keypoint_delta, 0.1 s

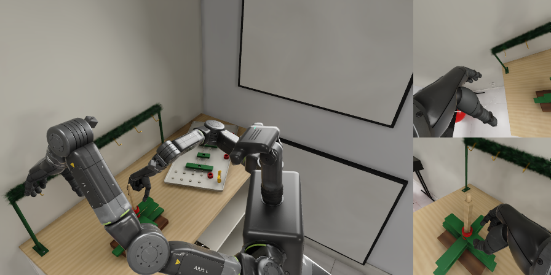R -281 844 792, -12 90 -41, -96 0 28, 22, tips 15 21 124, 15 73 126, 7 43 74, -10 40 66, -22 39 59. L -396 552 548, 0 100 0, 98 0 -21, 96, tips 15 12 123, 21 -106 124, 4 -106 125, -13 -107 122, -28 -104 102. Base. Camera 1031, -1 58 82, 100 2 0

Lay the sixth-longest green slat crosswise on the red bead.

R529497544489500498485500513t499500500i500500500m500500499r500500499l500500500 L500500501501500499501500499 B500500500
